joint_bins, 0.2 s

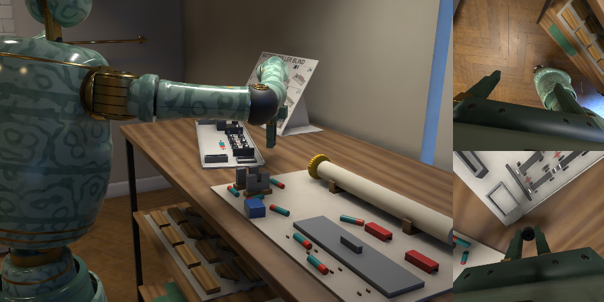R joints 94 54 -73 85 -139 122 -121, 578 -362 60, 0 0 -100, 95 31 -1, 24. L joints 112 90 -81 132 147 -128 89, 361 381 128, 0 0 -100, 0 -100 0, 110. Torso joints 206. Base. Camera -563 -1022 442, 77 56 -30, 58 -81 -1

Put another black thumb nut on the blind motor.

141 94 112 87 137 116 58 31 128 128 128 128 128 128 128 255 128 128 128 128
